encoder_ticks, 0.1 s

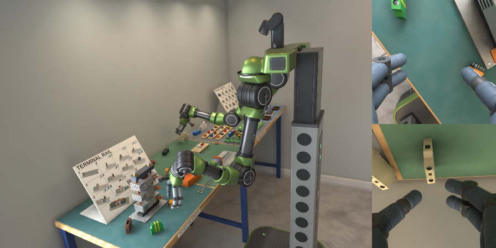R joints -5 41 62 -42 -79 -78, 811 -228 89, 49 2 -87, -5 100 0, 29, tips 0 -24 145, 12 22 146, -12 23 146. L joints 64 9 117 52 -112 102, 358 565 93, 20 12 -97, 80 -60 9, 68, tips 0 43 146, 12 -42 147, -12 -42 147. Torso joints 577. Base. Camera -293 1404 779, 51 -80 -31, -86 -51 -10
1987,2516,2758,1568,1147,1163,29,0,-24,145,12,22,146,-12,23,146,2777,2155,3374,2636,773,3203,68,0,43,146,12,-42,147,-12,-42,147,577,0,0,2048

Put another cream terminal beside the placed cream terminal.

1988,2521,2740,1563,1160,1177,29,0,-24,145,12,22,146,-12,23,146,2777,2154,3374,2636,772,3203,69,0,43,146,12,-42,147,-12,-43,147,577,0,0,2048
